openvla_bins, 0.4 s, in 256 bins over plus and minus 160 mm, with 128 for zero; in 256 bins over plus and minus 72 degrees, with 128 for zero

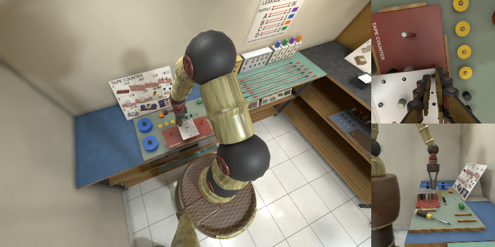R -40 0 949, 0 49 87, -29 -84 47, 8. Camera 1728, 0 -49 -87

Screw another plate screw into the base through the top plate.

127 132 126 128 173 208 10
